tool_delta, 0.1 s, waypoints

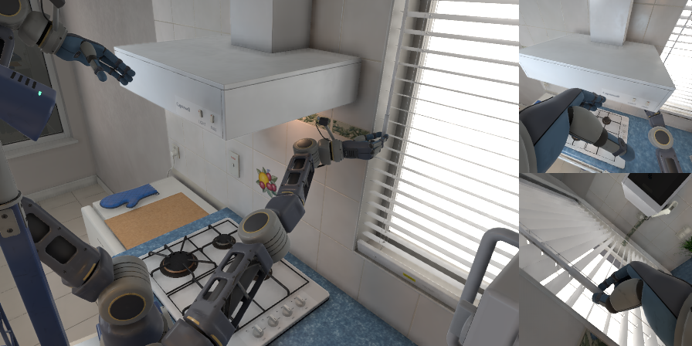R 347 394 965, 84 -25 47, 49 0 -87, 0, tips 13 31 104, 14 50 105, 5 38 53, -9 36 47. L -295 183 773, 71 64 -27, -21 -17 -96, 81, tips 13 10 103, 18 -89 104, 3 -89 105, -11 -90 102. Camera 1041, 0 47 88, 100 -1 0

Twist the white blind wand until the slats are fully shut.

R500500500508496502499t500498500i500502500m500500500r500500500 L500500500500500500500
